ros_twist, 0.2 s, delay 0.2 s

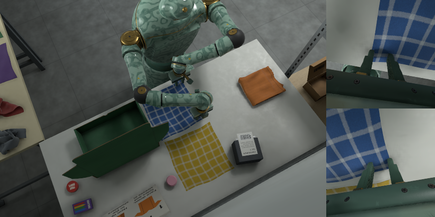R 611 -80 813, 2 0 -100, 0 100 0, 31. L 378 -81 813, 0 1 -100, -1 -100 -1, 30. Base. Camera 1005 -433 2210, -35 13 -93, 46 89 -5

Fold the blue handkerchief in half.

right_twist: {linear: {x: 0.000, y: 0.000, z: 0.000}, angular: {x: 0.00, y: 0.00, z: 0.00}}
right_gripper: {position: 0.028}
left_twist: {linear: {x: 0.000, y: 0.000, z: 0.000}, angular: {x: 0.00, y: 0.00, z: 0.00}}
left_gripper: {position: 0.030}
cmd_vel: {linear: {x: 0.000, y: 0.000}, angular: {z: 0.00}}
